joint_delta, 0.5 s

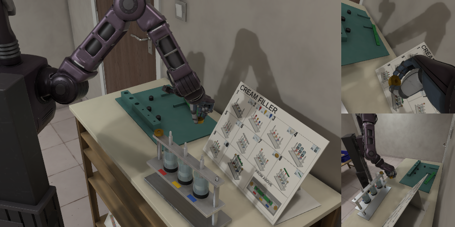R joints -18 148 -85 116 -97 -48 -132, 201 -538 221, 0 -1 -100, 94 -35 1, 21, tips 12 22 104, 20 56 105, 4 57 105, -8 35 48, -19 35 43. Torso joints 706. Base. Camera -816 -675 862, 83 19 -52, 22 -98 -1

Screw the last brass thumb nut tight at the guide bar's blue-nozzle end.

R501501497502500499498485t503524491i498488496m500488495r500499501l500500500 B431427391
